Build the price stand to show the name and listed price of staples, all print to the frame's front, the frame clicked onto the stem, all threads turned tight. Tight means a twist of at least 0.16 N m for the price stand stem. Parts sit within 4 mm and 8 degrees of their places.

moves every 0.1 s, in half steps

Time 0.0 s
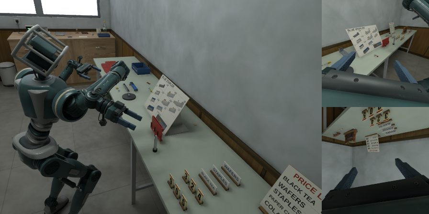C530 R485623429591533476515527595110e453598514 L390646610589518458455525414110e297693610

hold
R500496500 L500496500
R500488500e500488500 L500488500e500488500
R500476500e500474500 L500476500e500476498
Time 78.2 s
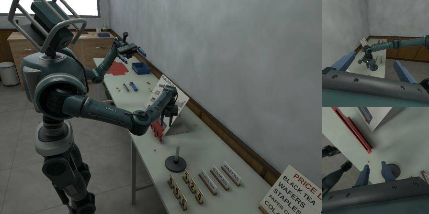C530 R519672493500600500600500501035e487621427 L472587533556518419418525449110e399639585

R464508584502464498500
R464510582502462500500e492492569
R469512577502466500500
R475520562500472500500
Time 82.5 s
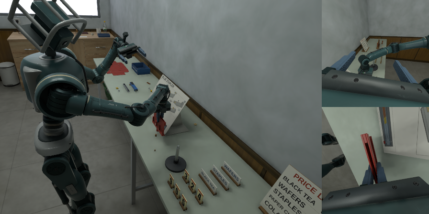C530 R511678512500600500592500540011e484622441 L472587533556518419418525449110e399639585

R541442423500498500500e522474433
R541440421e518470434
R542440419500500500500
R544442419
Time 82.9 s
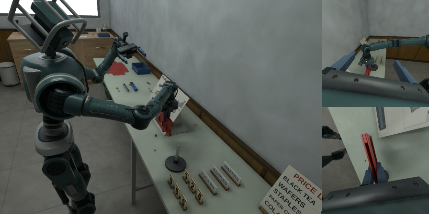C530 R520666496500600500591500541011e488616427 L472587533556518419418525449110e399639585

R546450416
R547458414500500498500
R549466410
R548472408
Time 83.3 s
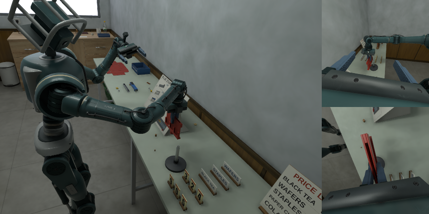C530 R530657478501600500591499541011e489612415 L472587533556518419418525449110e399639585

R549480412
R546486420
R538498438
R527508458
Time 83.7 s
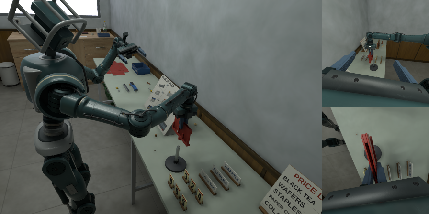C530 R539654463500600500591500540011e488610407 L472587533556518419418525449110e399639585

R516516479
R507516495
R502510500
hold
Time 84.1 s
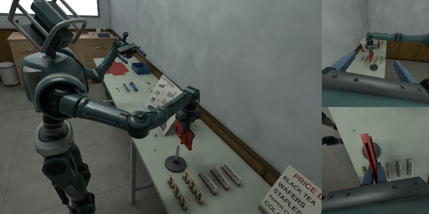C530 R542657459500600500591500541011e488611407 L472587533556518419418525449110e399639585

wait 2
R498500500
R496500499e499494492
R493502497
R493500495
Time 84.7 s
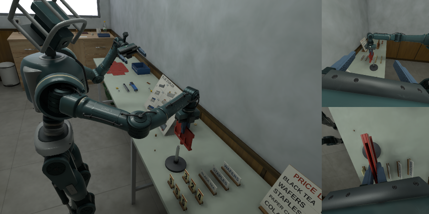C530 R541657459500600500591500541011e488610405 L472587533556518419418525449110e399639585

R491502496
R489502496
R489502496
R489502496500500502500
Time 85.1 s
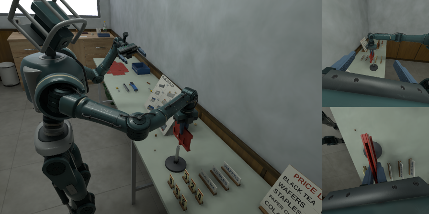C530 R539657458500600500591500541011e487611403 L472587533556518419418525449110e399639585

R491502496
R491504496
R493504497
R498506498
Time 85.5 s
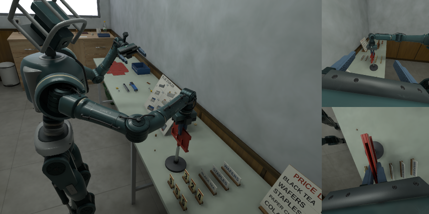C530 R537658457499600500591501541011e487611401 L472587533556518419418525449110e399639585

R500506498
R500508498
R500508500
R500510500
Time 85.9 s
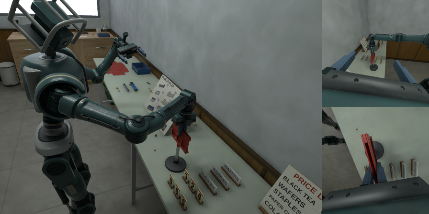C530 R537660457499600500591501541011e486612401 L472587533556518419418525449110e399639585

R500510500
R500512500
R500510500
R500508500
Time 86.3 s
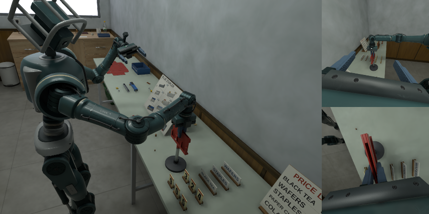C530 R537662457499600500591501541011e486613401 L472587533556518419418525449110e399639585

R500506500
R500506500
hold
R500504500
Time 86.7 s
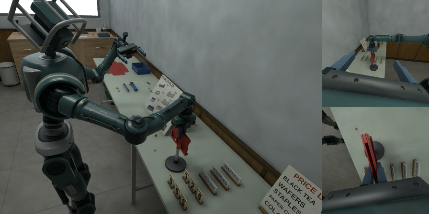C530 R537663457499600500591501541011e486613401 L472587533556518419418525449110e399639585

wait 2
R500508500
R500512500
R500518500
R502522500
R502524500
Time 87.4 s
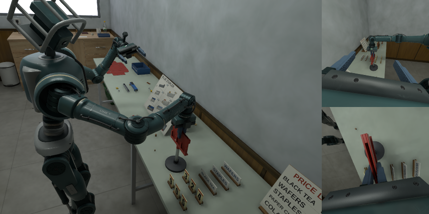C530 R537663457499600500591501540011e486614402 L472587533556518419418525449110e399639585

R502526500
hold
R500524498
R500516498
R500508498
